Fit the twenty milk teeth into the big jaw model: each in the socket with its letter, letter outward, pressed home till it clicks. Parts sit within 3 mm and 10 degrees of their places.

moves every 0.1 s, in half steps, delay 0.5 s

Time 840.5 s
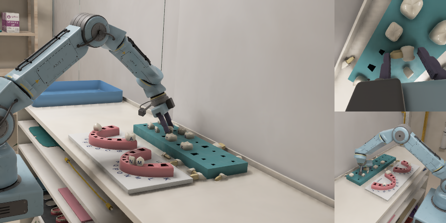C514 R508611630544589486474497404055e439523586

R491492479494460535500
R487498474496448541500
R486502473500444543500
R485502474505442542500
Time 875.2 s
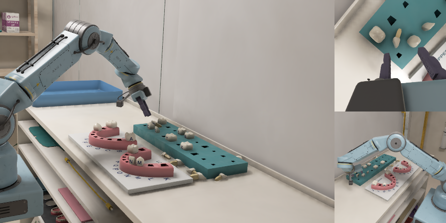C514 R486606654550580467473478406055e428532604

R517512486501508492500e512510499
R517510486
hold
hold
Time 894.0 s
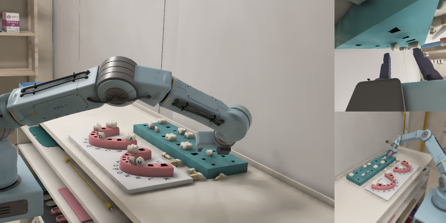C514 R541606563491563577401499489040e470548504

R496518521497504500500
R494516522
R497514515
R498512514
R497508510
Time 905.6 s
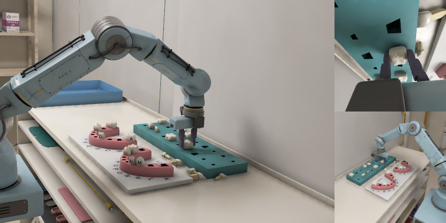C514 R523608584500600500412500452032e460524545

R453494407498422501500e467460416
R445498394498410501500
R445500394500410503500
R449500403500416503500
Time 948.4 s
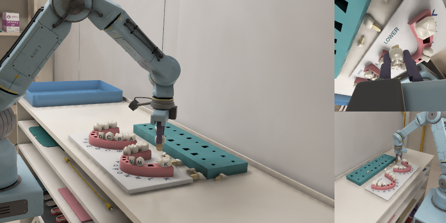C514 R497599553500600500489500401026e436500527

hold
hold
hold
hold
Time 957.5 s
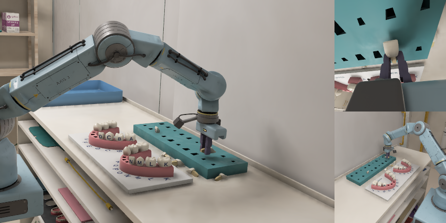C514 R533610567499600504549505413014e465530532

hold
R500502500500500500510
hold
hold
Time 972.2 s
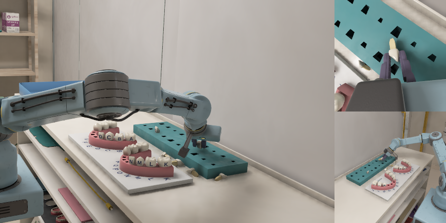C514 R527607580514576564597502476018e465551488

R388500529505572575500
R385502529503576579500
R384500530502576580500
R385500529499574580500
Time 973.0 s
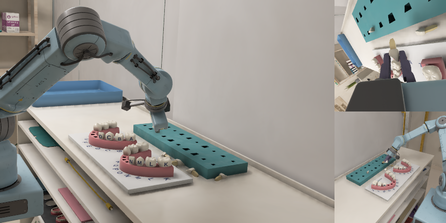C514 R490595589502577563516562423018e448518496

R413510522493558559500
R428514518493546549500
R451520513493530533500
R475524507496516518500
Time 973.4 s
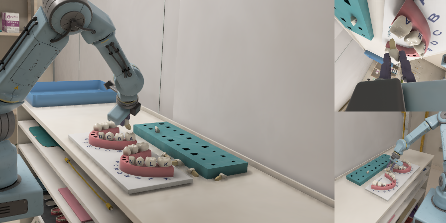C514 R465595595493578562439546435018e437505506

R488520501
hold
R498502501500500500500
hold
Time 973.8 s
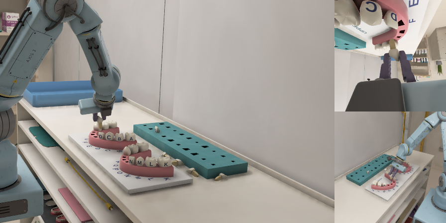C514 R445597600485577562404504471018e433500515

hold
R500500500500502500500
R501504502497508500500
R501510502496512498500
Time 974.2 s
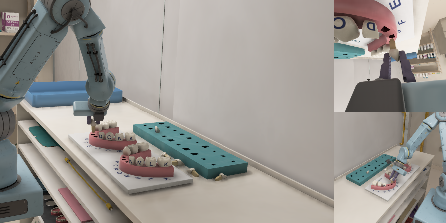C514 R442601600484577562403499476018e436502515

R500516503
R500518500500504500500
R500520500
R500522500
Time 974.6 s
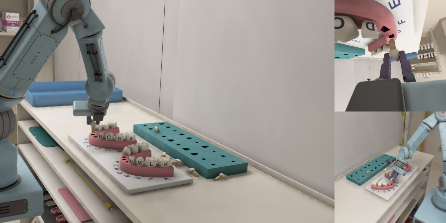C514 R442601601485577562402499479018e435501515

R500524500
R500522500
R500518503
R499518506
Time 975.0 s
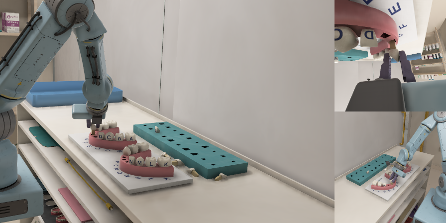C514 R442605601488578562401499483018e439504515

hold
hold
R501510504
R501504502
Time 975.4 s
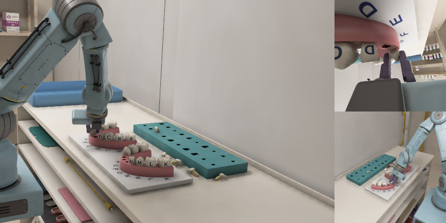C514 R442609601488578562402499483018e444508515

R501500502
R501496502
hold
hold
R501496502500500500535
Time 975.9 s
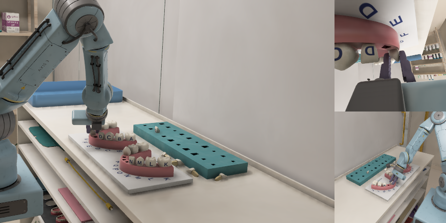C514 R442609601488577562402499483018e444508515

hold
R500496500
hold
hold
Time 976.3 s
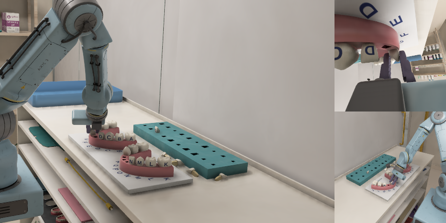C514 R442609601488578562402499482018e443508515

hold
R500498497
R505484486
R510468477499498498500
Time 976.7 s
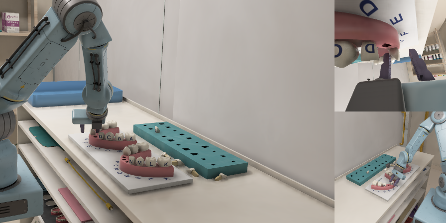C514 R442608601488578562402499482045e443507515

R520460480497490492500
R534462488492476483500e444460526
R559476492485456474500e468474543
R581490487478438466500
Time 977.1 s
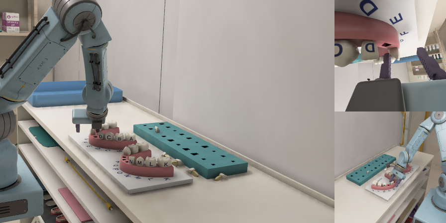C514 R442607601488578562402499482053e441505514

R594500484477428464500
R599504484477422467500
R599506484477418470500
R599506484477416474500
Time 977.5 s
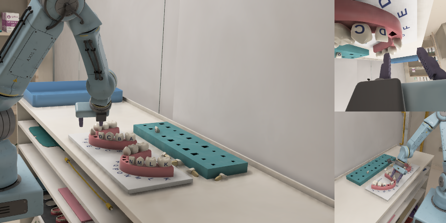C514 R447600597488580558404505474053e431499516

R596506483478416482500e568552523
R597512485479416489500
R593520486481418495500
R583530486483422498500
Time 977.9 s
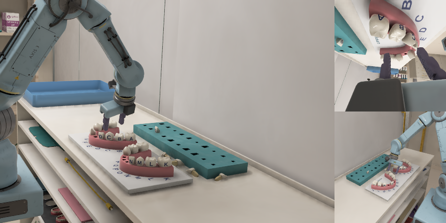C514 R466599594484591538432518429053e435500525

R566544487486436501500
R544552491490456503500
R520548497496476501500
R506540498497490500500
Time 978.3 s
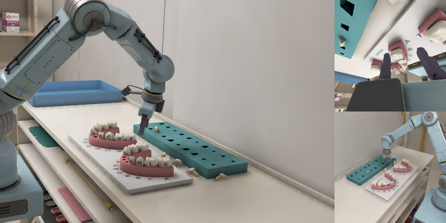C514 R487600590482598512490511401053e448510531

R500522500
hold
hold
hold
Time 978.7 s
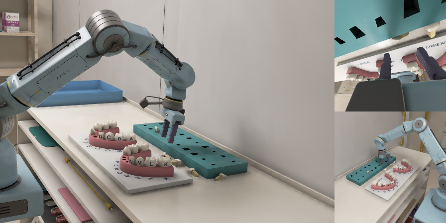C514 R502609587480598493538501407053e461524538

hold
R496514498502500499500
R493528498e508510491
R493532498e511514491
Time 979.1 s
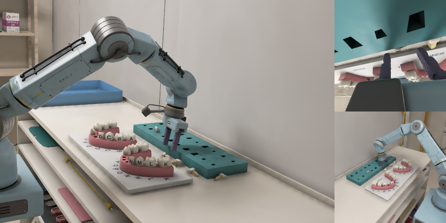C514 R502613587480598491540500408053e462525539

R496526498
R496518498
R498514497
R499508498
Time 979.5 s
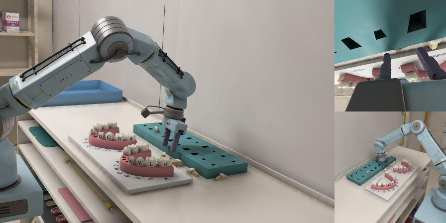C514 R501616587481598492540500408053e463526538

hold
hold
hold
R500500500500500500460
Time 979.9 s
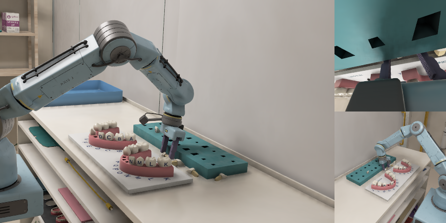C514 R501620586481598492540500408053e464528537

R500500500500500500460
R500500500500500500460
R500500500500500500460
R500500500500500500490
R500500500500500500490
R500494500500500500490
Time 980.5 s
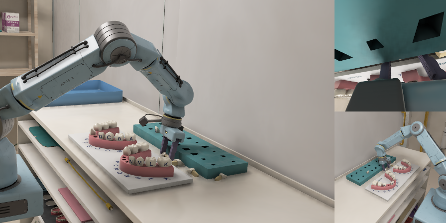C514 R500620586481598492540500408053e464528537

R500484500
R500470500
R500458500
R500458500
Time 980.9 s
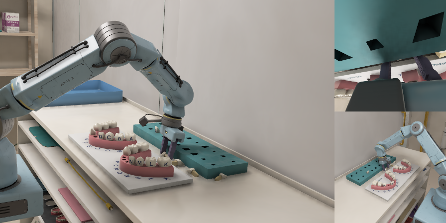C514 R500620586481598492540500408045e464528537

R500466500
R500478500
hold
hold
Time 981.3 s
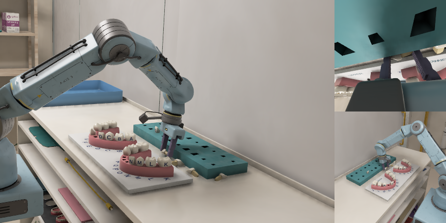C514 R500616586481598492540500408044e462525537

hold
hold
hold
R503496508508484501500
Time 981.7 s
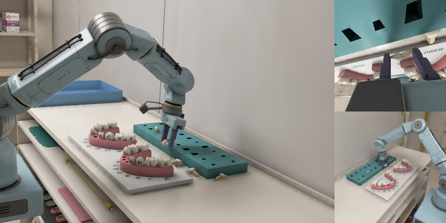C514 R500609586481598492540500408044e460522537

R506494521518462504500
R509494531529440505500e520526474
R511498540538424503500e528538468
R512500541543416500500
R512500544545414495500
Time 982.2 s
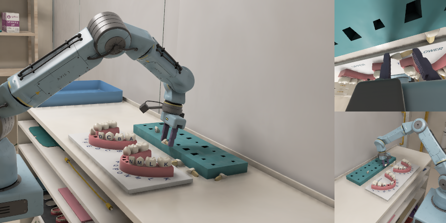C514 R500609586481598492541501409044e460523537

R513498546547412491500
R513500543547416489500
R515500545549416485500e529560475
R513502543548420480500e528562478
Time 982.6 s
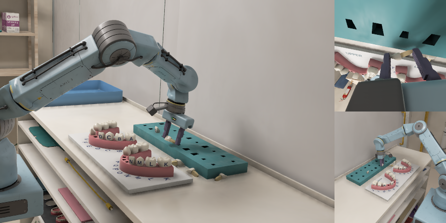C514 R503608595478597508583523448044e465530531

R511506537541432481500e523556484
R507510532534444481500
R506518521523464487500
R502520509512482493500
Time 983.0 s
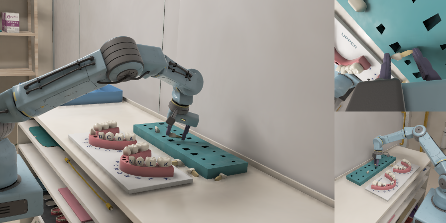C514 R505608603475594524597524509044e469537528

R500514503506494498500
hold
R500502500500500500500
hold
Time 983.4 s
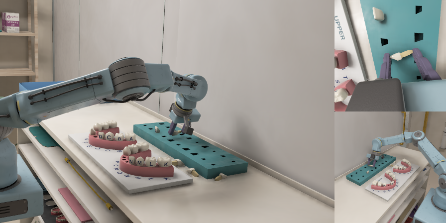C514 R507610611472588538582501557044e475549525

R500502500500500500510
hold
hold
hold
R502496499
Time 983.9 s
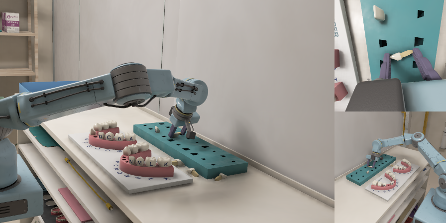C514 R507612611472587540579498561044e476553524

R504482492
R506468485498502501500
R505466486495516507500
R499474493490534513500
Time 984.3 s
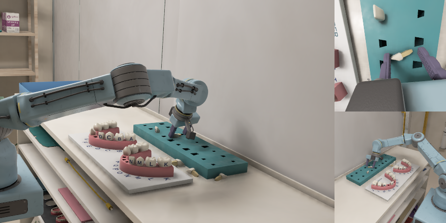C514 R507612611472587540579497561055e476553524

R496484495484558522500
R496492495481578530500e488472494
R496498495479590534500e486472495
R496500495479592534500
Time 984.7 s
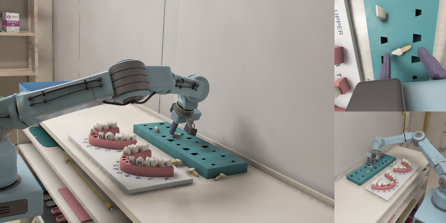C514 R508608609472587540581499559055e475551523

R495500494480590536500
R495500494481592538500
R496500495482592539500
R496498495484592538500e482466506
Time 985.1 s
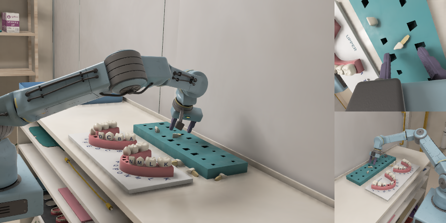C514 R508605608476588542597524505055e472543522

R498500494486590537500
R497500492488590537500
R496500495490590536500
R496500495492590535500
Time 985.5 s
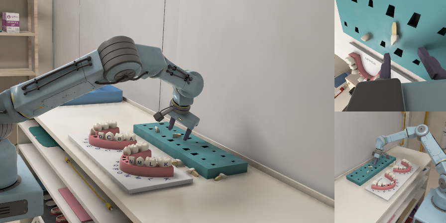C514 R507605607481588543574542447055e469537523

R496500495496590534500
R498498494499590531500
R499498493502590532500
R498498497505586529500e473470511
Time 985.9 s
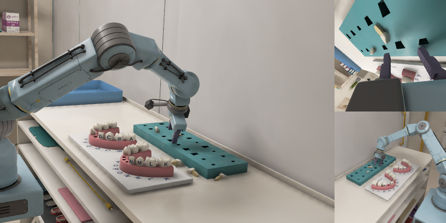C514 R506605605487588546502546411055e463527526

R499500496511584527500
R499498496516582523500
R502498496522578518500
R500496497527574515500
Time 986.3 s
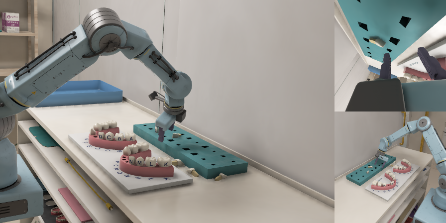C514 R505605604498587549436537433055e456518530

R502498493530568512500
R502496496533564510500
R503498498537560509500
R504500499540556509500
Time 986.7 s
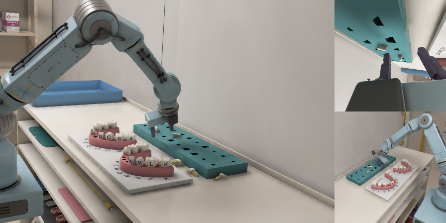C514 R505604604513583554406527480055e452514531

R508504504536544507500
R511508511528532506500e541564452
R514514517515516503500e532544485
R514516517e521528504
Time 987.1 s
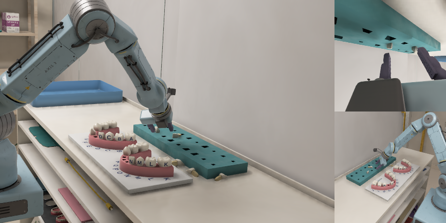C514 R506604603538570560409514540055e452515520

R509510511502500499500e512514506
Re504504502
R500500500
hold
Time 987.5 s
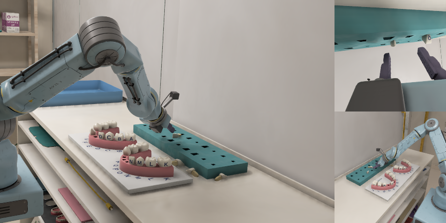C514 R508606605550560562422499563055e460527510

hold
hold
R500500500500500500468
hold
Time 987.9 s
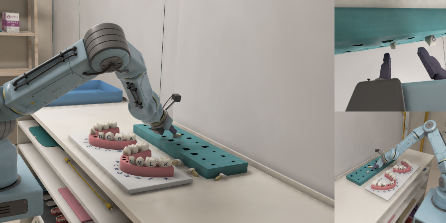C514 R509607606550560563422499563055e462529511

hold
hold
hold
hold
R504504505500498500500
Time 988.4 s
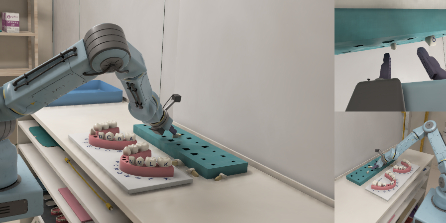C514 R509607606550560563422499563045e462529511

R511512514502494499500
R518518519502494499500
R516518518500496500500
R510514515
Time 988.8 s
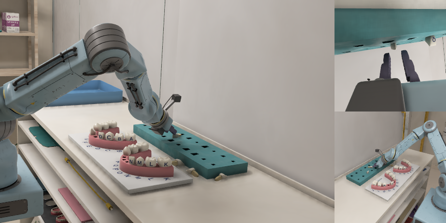C514 R509607606550560563422499563023e462529511

R507512512
R506508508
hold
hold
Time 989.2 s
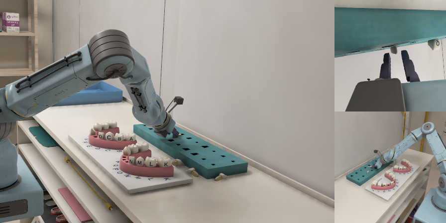C514 R512610610548559565420499560023e465533513

hold
R500500500500500500477
hold
hold
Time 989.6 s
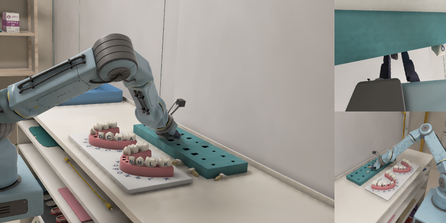C514 R513612611548559565420499560023e466535514

hold
hold
hold
R500488500
R500466500
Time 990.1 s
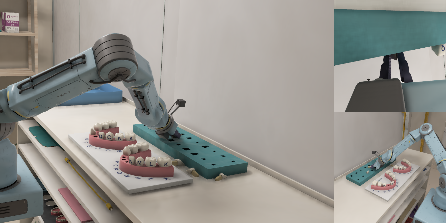C514 R513612611548559565420499560015e467535515

R498446497497498502500
R494432489489494506500
R490432485483492508500
R485450481477490510500
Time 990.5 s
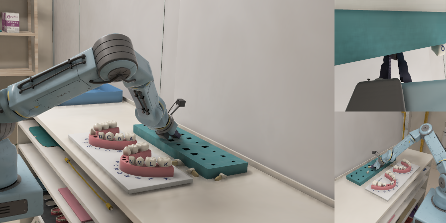C514 R513611611548559565420499560014e466534515

R483470475474488513500
R483478472473486514500e432444579
R479486463468482517500
R474498454462478522500
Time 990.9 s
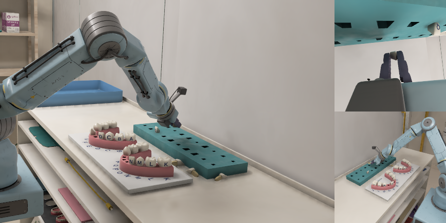C514 R512600610544564563418500558014e459522519

R471502449460474526500
R468504446458472528500
R467508442457470526500
R462508436456464525500
